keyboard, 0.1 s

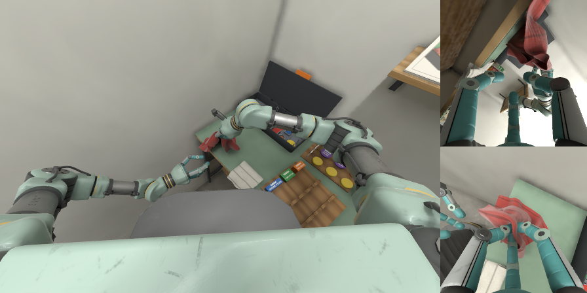R 3 556 437, -40 86 32, 80 15 59, 0, tips 0 -7 146, 9 5 148, -6 0 148. L -73 621 323, 84 8 54, -51 -27 82, 39, tips 0 28 147, 24 -14 146, -24 -14 147. Base. Head -3 56. Camera 1493, 0 83 55, 100 0 0

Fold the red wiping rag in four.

R> d2 r3 s2 k1 j2 z42 L> a2 r5 w5 e2 l4 x1
